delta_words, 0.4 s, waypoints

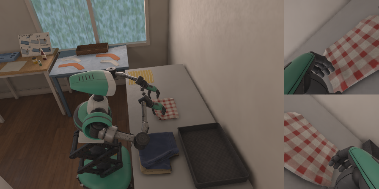R 68 1110 1143, 8 100 3, 97 -9 21, 49, tips 15 15 125, 21 77 125, 4 79 125, -13 78 122, -28 80 109. L 38 1111 1350, 7 100 0, -100 7 -3, 47, tips 15 -15 124, 21 -78 125, 4 -77 125, -13 -79 122, -27 -80 109. Base. Camera 1173, -4 62 78, 100 6 0

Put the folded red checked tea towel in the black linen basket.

R right 4 down 37 away 1 tipright 1 close 3t500502500i500500500m500499499r500500500l500500500 L right 3 down 36 near 5 tipright 1 close 1t500498500i500501500m500499500r500500500l499499500 B500500500
